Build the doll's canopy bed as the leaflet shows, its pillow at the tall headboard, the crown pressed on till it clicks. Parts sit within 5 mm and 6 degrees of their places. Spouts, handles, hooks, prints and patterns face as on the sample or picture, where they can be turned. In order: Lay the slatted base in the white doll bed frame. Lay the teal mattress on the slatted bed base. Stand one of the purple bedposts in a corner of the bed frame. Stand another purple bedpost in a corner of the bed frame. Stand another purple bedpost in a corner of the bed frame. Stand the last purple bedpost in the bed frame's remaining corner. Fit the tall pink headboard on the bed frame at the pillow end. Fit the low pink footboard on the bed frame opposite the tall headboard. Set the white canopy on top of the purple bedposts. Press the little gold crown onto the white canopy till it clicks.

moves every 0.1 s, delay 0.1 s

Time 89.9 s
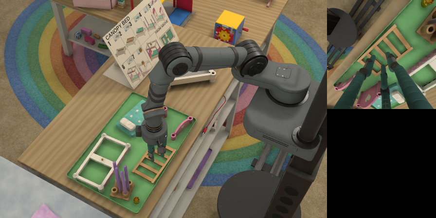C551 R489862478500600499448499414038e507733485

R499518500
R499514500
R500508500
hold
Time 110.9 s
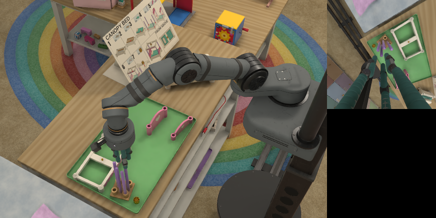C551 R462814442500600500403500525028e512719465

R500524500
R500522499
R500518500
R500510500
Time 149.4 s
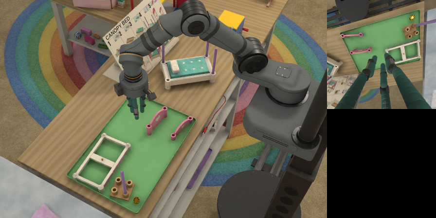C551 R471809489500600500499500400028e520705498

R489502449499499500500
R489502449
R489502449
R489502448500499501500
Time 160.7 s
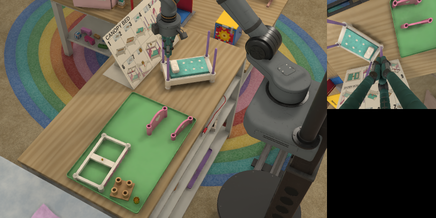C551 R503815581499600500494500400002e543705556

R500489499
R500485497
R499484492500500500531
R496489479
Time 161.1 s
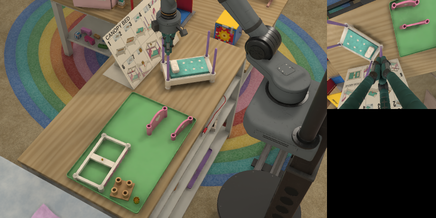C551 R503810579499600500493500400003e544702554

R493495464
R490502454
R490507451501501499500
R490511451
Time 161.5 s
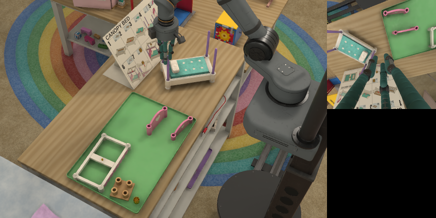C551 R499810562499600501493500400033e541699543

R491513452
R491514452499501500500
R491514452e487506476
R492514453
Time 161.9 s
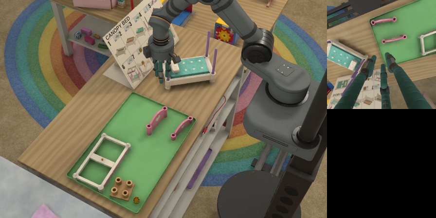C551 R495816541500600500492500400033e535700532

R492513455
R493510465
R495507476500500500500
R498503489
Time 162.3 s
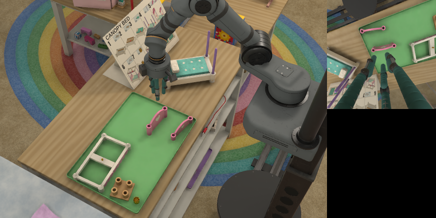C551 R492820525500600501492501400033e530702523

hold
hold
hold
R500501500
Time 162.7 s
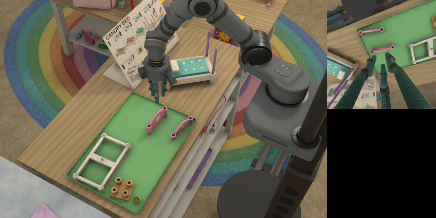C551 R492821525500600500492500400033e530702522

R500505500e499505501
R500512500e499513501
R500520500e498520501
R500523500e497521500
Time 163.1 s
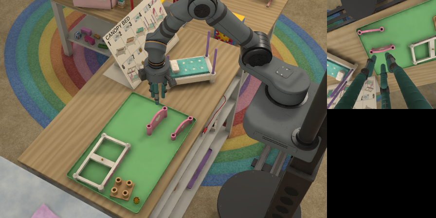C551 R492826525500600500492500400033e529707523

R500521500e498520500
R500519500e500519500
R500518500e500519500
R500518500e500518500
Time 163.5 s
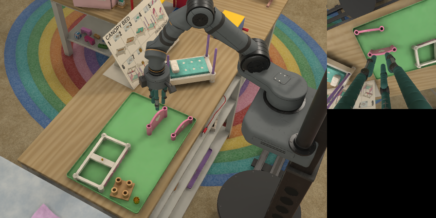C551 R492835525500600500492500400033e529715523

R500518500e500518500
R500515500e502517500
R500508500e504512500
hold
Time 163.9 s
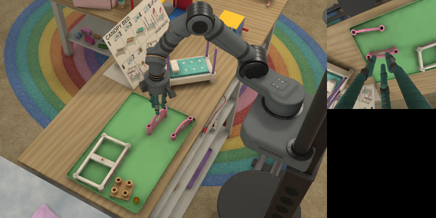C551 R492841525500600500492500400033e530722523

hold
hold
hold
R499511500
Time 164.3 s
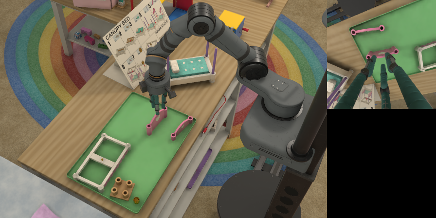C551 R492841525500600500492500400033e530722523

R499521501499500500500
R499526501
R499525501
R500522500
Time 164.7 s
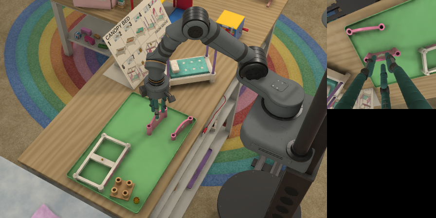C551 R491851525500600499492499400033e524728524

R500518499
R500511500500500500500
hold
R500500500
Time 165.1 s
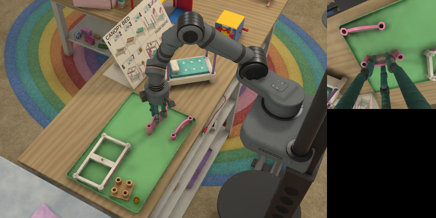C551 R491856525500600499492499400033e522732524

R500500500500500500467
hold
hold
hold
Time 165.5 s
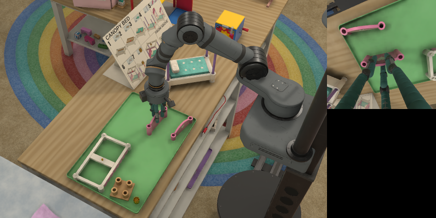C551 R491856525500600499492499400021e522732524

hold
hold
hold
hold
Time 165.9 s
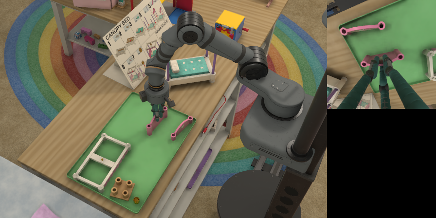C551 R491856525500600499492499400014e522732524

hold
hold
R500490500
R499479500500499500500
R498468502500494500500
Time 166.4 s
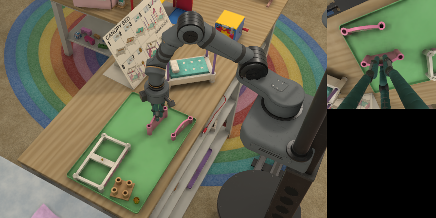C551 R491851525500600499492499400014e524729524

R496461504500488500500
R492457508500484500500
R490457511500483499500
R487459513500483499500
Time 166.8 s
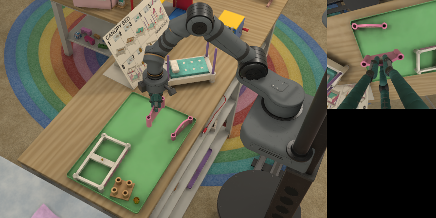C551 R489836527500600499510499401014e531720525

R485461515500483500500
R483461518500482500500
R482462519500482500500
R481464520500483500500
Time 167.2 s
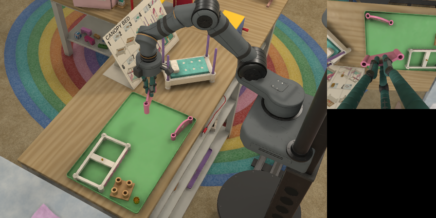C551 R483818534500600499535499406014e534718527

R480465521501483500500
R480466521501483500500
R481468520500484500500
R485476516500487500500
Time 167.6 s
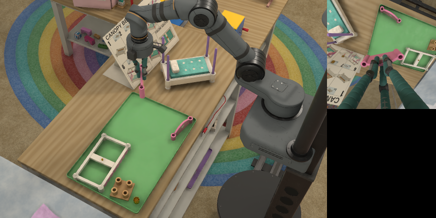C551 R475803543501600500558499418014e530721530

R490484512500491500500
R494492506
hold
hold
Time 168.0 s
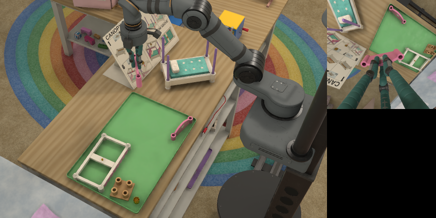C551 R471797547501600499566499425014e527723531

hold
B500497500
B500487500
B500473500
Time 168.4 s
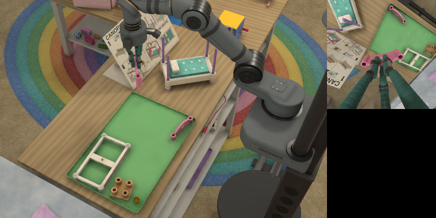C551 R471797547501600500566499425014e528723533

R502500503500500501500 B500460499
B500449499
B500442499
B500438500
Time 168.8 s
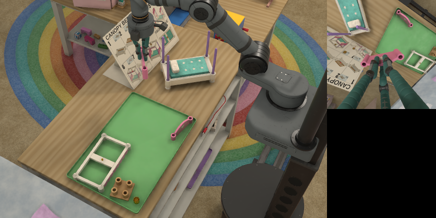C551 R481797564500600500566500425014e539723551

B500439500
B500443500
B500451499
B500461499
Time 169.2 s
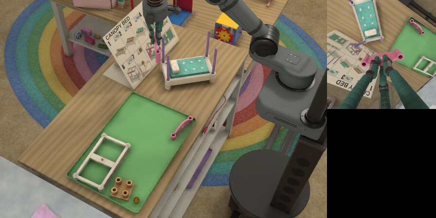C551 R495797589500600500566500425014e551723573

B500474500
B500487500
hold
hold
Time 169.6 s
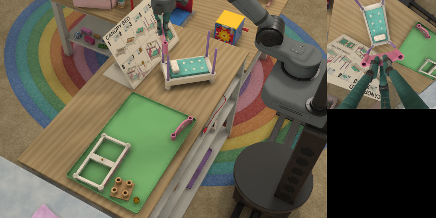C551 R499797596500600500566500425014e555723579

hold
hold
hold
hold
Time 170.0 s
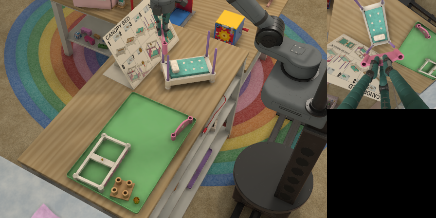C551 R498797595500600500566500425014e554723579

hold
R503502503498500500500
R507504506496500500500
R508505508495500500500
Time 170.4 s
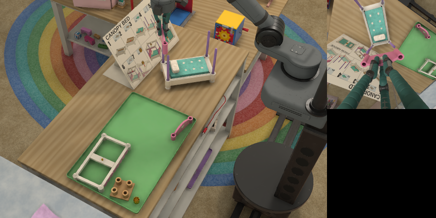C551 R499798596500600498566499425014e555723581

R507505507496500500500
R504508503
R502510500
R501507497
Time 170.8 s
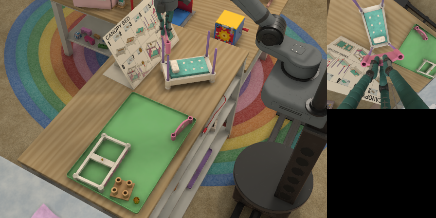C551 R501801598500600494566495425014e557723584

R501502497
R501502496503500501500
R501504496506501501500
R500505497505500501500
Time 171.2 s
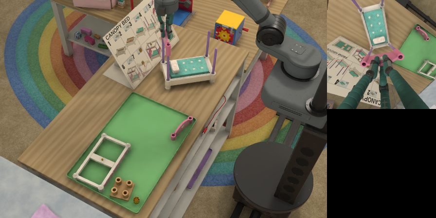C551 R502803597499600497566498425014e558721581

R500505500
hold
R500501501
R500500500
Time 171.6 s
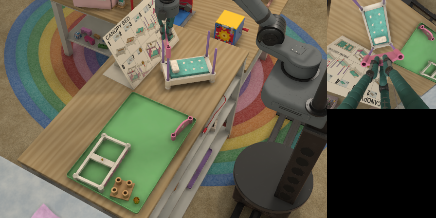C551 R502804597499600500566501425014e558721581

hold
R500501500
R500508500
R500518500
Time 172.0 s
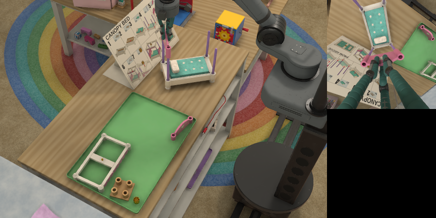C551 R502805597499600500566501425014e558721581

R500528500
R500534500
R500538500
R500538500
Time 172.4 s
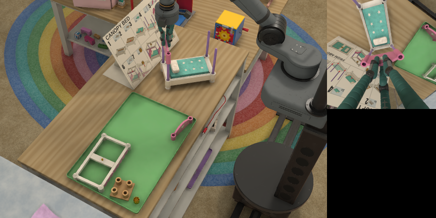C551 R502818597499600500566501425014e555725582

R500538500
R501537500
R501532500
R500525500
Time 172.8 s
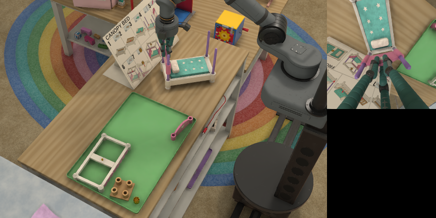C551 R502834596499600499566501425014e551731584

R501518500
R501513500
R501507500
hold
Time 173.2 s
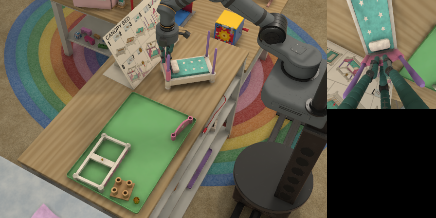C551 R502842596498600500566501425014e549734584

hold
R500500500500500499517
hold
hold
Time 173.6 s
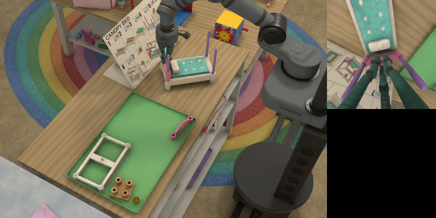C551 R502842596499600500566501425020e549734584

hold
hold
hold
R500495500
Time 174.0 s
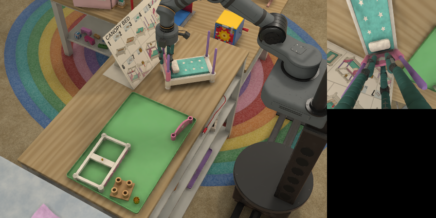C551 R502842596499600500566500425031e549734584

R500485500
R500471500500501500500
R500458499500504500500
R501452496500507500500
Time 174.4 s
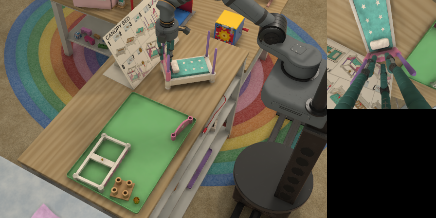C551 R502830596499600500564501423031e553728583

R502450492500509500500
R503453484500511499503
R506461473500512499500
R508474463500512499500
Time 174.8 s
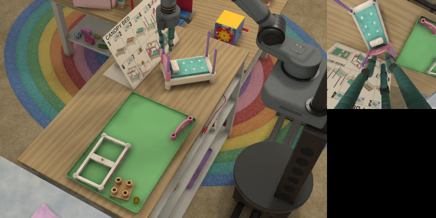C551 R503810590498600500551501414034e559719577

R511491455500512499500
R511505452500512499500
R511515452500512499500
R511520454500512499500
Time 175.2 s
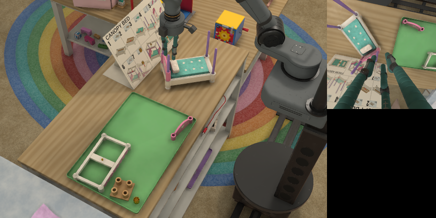C551 R508811569499600501535501406034e562714566

R511524455499512499500
R511526456499512499500
R510528458500512500500
R510529459500513500500
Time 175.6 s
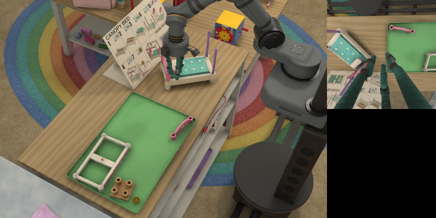C551 R512822551500600501518501402034e560715556

R510531459500513500500
R509531460499512500500
R509531460499512500500
R510531461500512500500
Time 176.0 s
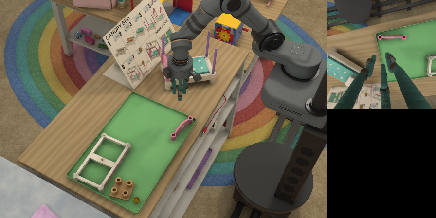C551 R516836533500600500499500400034e554719544

R510530462500512500500e490517472
R508526467499510500500
R505519476499507500500
R503511486499505501500
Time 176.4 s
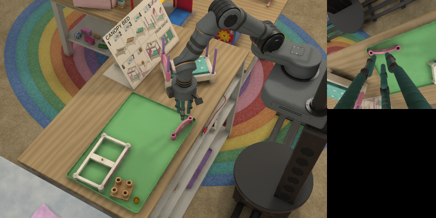C551 R519847519501600500485500401034e550726533

R501504494
hold
hold
hold
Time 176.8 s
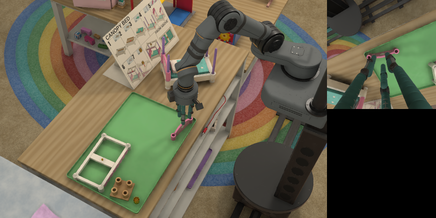C551 R519848517500600500482500402034e550726532

R499511500
R498521500500499499500
R497525500
R497525499
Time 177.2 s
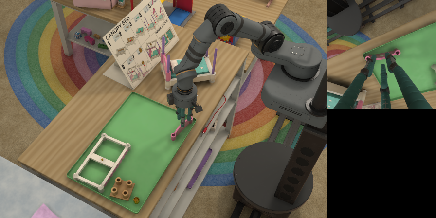C551 R518855517501600500483500401034e546732531

R500522500
R500518500
R500511500
hold
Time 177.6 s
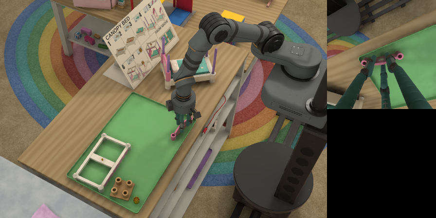C551 R518863517501600500483500401034e543738529

hold
R501499500500500501466
hold
hold
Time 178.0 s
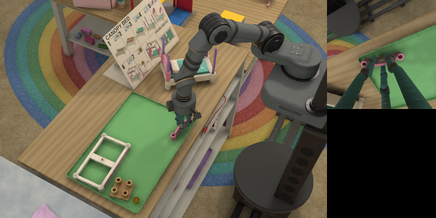C551 R519863517500600500483500401029e543737529

R499500500
hold
hold
hold
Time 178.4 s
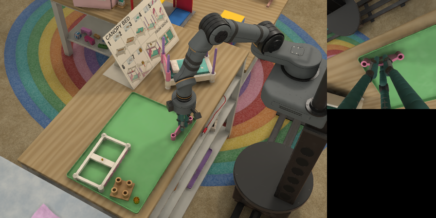C551 R518863517500600500483500401014e543737529

hold
hold
hold
R500490501
R502478504500499500500
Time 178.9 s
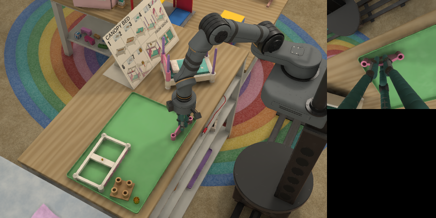C551 R518863517500600500483500401014e544736529

R506469516500495499500
R511466529500490499500
R514468538500488499500
R516470542500488499500
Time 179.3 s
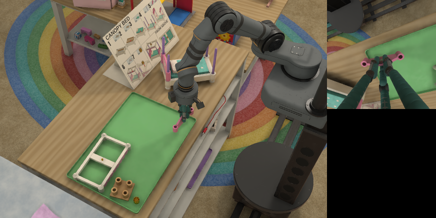C551 R521849525500600499493499400014e552724540

R516473544500487499500
R516475545500487499500
R516476546501487500500
R517476545501488500500
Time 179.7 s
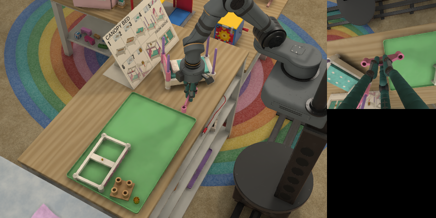C551 R529838544500600499512499401014e563715555

R517476545501488499500
R516477545500488499500
R516477546500487499500
R517476546501487499500
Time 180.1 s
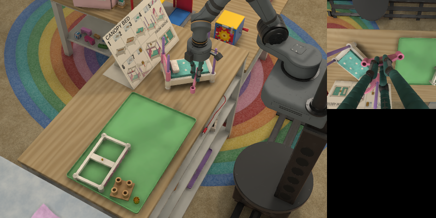C551 R536827564500600499531499405014e576708569

R516476545501487500500
R516476545501487500500
R516476546500488499500
R516477546500488499500
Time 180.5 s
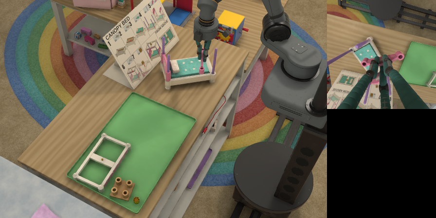C551 R544817584500600500548500413014e590705578

R515477544500487500500
R514478542501488500500
R512483534501491500500
R508489523501493500500
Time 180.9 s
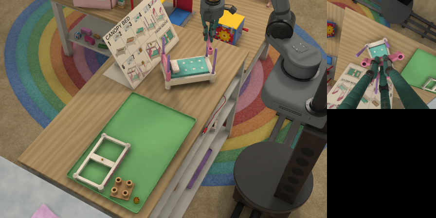C551 R551807602500600500563500422014e599704585

R504494511
hold
R499500500
hold
